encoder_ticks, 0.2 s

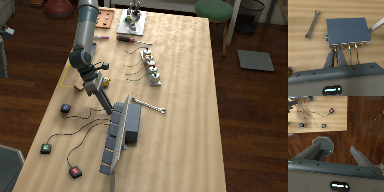R joints 122 56 -94 124 -63 98 -110, 446 -273 390, 0 0 -100, 0 -100 0, 128. L joints 87 31 -118 106 -137 58 -70, 681 144 32, 52 -5 -85, 19 -97 17, 14. Torso joints 735. Camera 1087 -1055 1136, -17 76 -63, 96 27 8
3431,2680,978,3463,1333,3162,798,128,3040,2405,706,3251,485,2708,1249,14,735

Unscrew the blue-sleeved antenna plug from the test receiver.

3429,2681,977,3466,1331,3160,799,128,3084,2227,634,3147,642,2910,1156,14,737
